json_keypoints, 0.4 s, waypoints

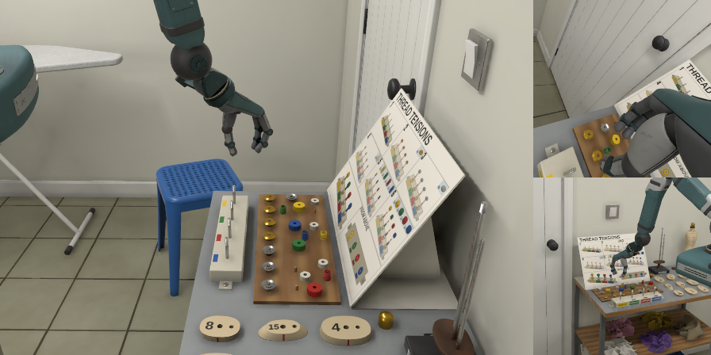R 532 139 166, 0 1 -100, 97 24 0, 38, tips 15 20 125, 21 72 125, 4 73 125. Camera 329 -836 615, 22 86 -46, 97 -25 0
{"arm": {"points": [531.7, 138.6, 286.3, 503.8, 132.3, 166.2, 559.6, 146.4, 166.3], "thumb": [15.2, 20.0, 124.6], "index": [21.0, 72.3, 125.5], "middle": [4.1, 72.7, 125.5]}}

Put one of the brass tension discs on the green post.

{"arm": {"points": [568.9, 51.7, 259.3, 542.3, 49.4, 139.4, 595.1, 53.1, 139.2], "thumb": [15.2, 22.2, 124.4], "index": [21.0, 71.3, 126.0], "middle": [4.2, 71.2, 125.2]}}
